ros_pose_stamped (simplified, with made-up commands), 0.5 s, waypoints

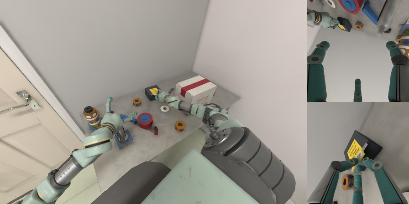R 625 -582 862, 89 -24 -40, -38 11 -92, 0, tips 0 -7 146, 5 3 146, -5 3 146. L 497 -188 1035, 68 -61 -41, 12 63 -76, 142, tips 0 82 147, 71 -41 146, -71 -41 146. Base. Head -41 43. Camera 88 -58 1482, 54 -48 -69, -66 -75 0
right_pose: {position: {x: 0.6253, y: -0.5819, z: 0.8617}, orientation: {x: -0.507, y: 0.664, z: -0.435, w: 0.336}}
right_gripper: {position: 0.0000}
right_thumb: {thumb_x: 0.0000, thumb_y: -0.0073, thumb_z: 0.1459}
right_index: {index_x: 0.0050, index_y: 0.0034, index_z: 0.1457}
right_middle: {middle_x: -0.0052, middle_y: 0.0033, middle_z: 0.1462}
left_pose: {position: {x: 0.4970, y: -0.1876, z: 1.0353}, orientation: {x: -0.106, y: 0.831, z: -0.414, w: 0.355}}
left_gripper: {position: 0.1421}
left_thumb: {thumb_x: 0.0000, thumb_y: 0.0820, thumb_z: 0.1467}
left_index: {index_x: 0.0711, index_y: -0.0411, index_z: 0.1463}
left_middle: {middle_x: -0.0708, middle_y: -0.0410, middle_z: 0.1464}
base: {forward: 0.0000, left: 0.0000, turn_left: 0.000}
head: {pan: -0.723, tilt: 0.754}

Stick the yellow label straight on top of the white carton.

right_pose: {position: {x: 0.6316, y: -0.5839, z: 0.9026}, orientation: {x: -0.509, y: 0.666, z: -0.432, w: 0.332}}
right_gripper: {position: 0.0269}
right_thumb: {thumb_x: 0.0000, thumb_y: 0.0148, thumb_z: 0.1316}
right_index: {index_x: -0.0203, index_y: -0.0115, index_z: 0.1233}
right_middle: {middle_x: 0.0222, middle_y: -0.0128, middle_z: 0.1227}
left_pose: {position: {x: 0.4970, y: -0.1877, z: 1.0354}, orientation: {x: -0.106, y: 0.832, z: -0.414, w: 0.355}}
left_thumb: {thumb_x: 0.0000, thumb_y: 0.0819, thumb_z: 0.1467}
left_index: {index_x: 0.0711, index_y: -0.0405, index_z: 0.1460}
left_middle: {middle_x: -0.0708, middle_y: -0.0411, middle_z: 0.1463}
base: {forward: 0.0000, left: 0.0001, turn_left: 0.000}
